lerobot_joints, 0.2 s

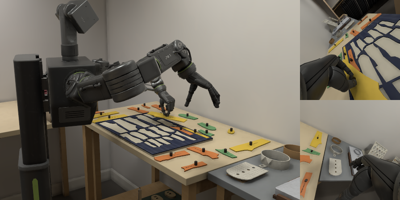R joints 147 74 -128 125 79 -80 65, 457 -321 1122, 0 1 -100, 96 -29 0, 81, tips 13 -10 103, 18 89 104, 3 90 105, -11 90 102, -24 88 86. L joints 78 61 -87 91 108 -52 -43, 540 254 921, 1 0 -100, -45 89 0, 3, tips 13 -28 104, 13 -50 106, 5 -37 61, -8 -34 54, -18 -33 49. Torso joints 714. Base. Camera -68 -1404 1432, 29 93 -24, 95 -30 0
{"right_j1.pos": 147.3, "right_j2.pos": 74.0, "right_j3.pos": -127.9, "right_j4.pos": 125.0, "right_j5.pos": 78.5, "right_j6.pos": -80.4, "right_j7.pos": 65.4, "right_grip.pos": 100, "right_thumb_x.pos": 12.6, "right_thumb_y.pos": -10.4, "right_thumb_z.pos": 103.3, "right_index_x.pos": 17.7, "right_index_y.pos": 89.0, "right_index_z.pos": 104.3, "right_middle_x.pos": 3.3, "right_middle_y.pos": 89.6, "right_middle_z.pos": 105.3, "right_ring_x.pos": -10.5, "right_ring_y.pos": 89.9, "right_ring_z.pos": 102.2, "right_little_x.pos": -23.7, "right_little_y.pos": 87.9, "right_little_z.pos": 85.8, "left_j1.pos": 78.3, "left_j2.pos": 61.3, "left_j3.pos": -87.4, "left_j4.pos": 91.2, "left_j5.pos": 108.1, "left_j6.pos": -52.3, "left_j7.pos": -43.2, "left_grip.pos": 3, "left_thumb_x.pos": 12.6, "left_thumb_y.pos": -28.4, "left_thumb_z.pos": 104.0, "left_index_x.pos": 13.0, "left_index_y.pos": -50.5, "left_index_z.pos": 105.6, "left_middle_x.pos": 5.3, "left_middle_y.pos": -37.0, "left_middle_z.pos": 60.6, "left_ring_x.pos": -8.3, "left_ring_y.pos": -34.3, "left_ring_z.pos": 53.5, "left_little_x.pos": -17.6, "left_little_y.pos": -33.3, "left_little_z.pos": 48.8, "t1.pos": 714.0, "forward.pos": 0.0, "left.pos": 0.0, "turn_left.pos": 0.0}

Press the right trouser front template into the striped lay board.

{"right_j1.pos": 147.3, "right_j2.pos": 73.9, "right_j3.pos": -127.9, "right_j4.pos": 125.0, "right_j5.pos": 78.5, "right_j6.pos": -80.4, "right_j7.pos": 65.4, "right_grip.pos": 100, "right_thumb_x.pos": 12.5, "right_thumb_y.pos": -10.3, "right_thumb_z.pos": 103.3, "right_index_x.pos": 17.8, "right_index_y.pos": 89.0, "right_index_z.pos": 104.3, "right_middle_x.pos": 3.3, "right_middle_y.pos": 89.6, "right_middle_z.pos": 105.3, "right_ring_x.pos": -10.6, "right_ring_y.pos": 89.9, "right_ring_z.pos": 102.2, "right_little_x.pos": -23.7, "right_little_y.pos": 87.8, "right_little_z.pos": 85.8, "left_j1.pos": 75.5, "left_j2.pos": 66.8, "left_j3.pos": -83.9, "left_j4.pos": 85.1, "left_j5.pos": 119.2, "left_j6.pos": -65.8, "left_j7.pos": -69.3, "left_grip.pos": 0, "left_thumb_x.pos": 12.9, "left_thumb_y.pos": -29.6, "left_thumb_z.pos": 103.7, "left_index_x.pos": 13.0, "left_index_y.pos": -48.5, "left_index_z.pos": 104.7, "left_middle_x.pos": 5.1, "left_middle_y.pos": -36.6, "left_middle_z.pos": 61.2, "left_ring_x.pos": -8.3, "left_ring_y.pos": -34.4, "left_ring_z.pos": 53.3, "left_little_x.pos": -18.1, "left_little_y.pos": -33.2, "left_little_z.pos": 49.4, "t1.pos": 713.7, "forward.pos": 0.0, "left.pos": 0.0, "turn_left.pos": 0.0}
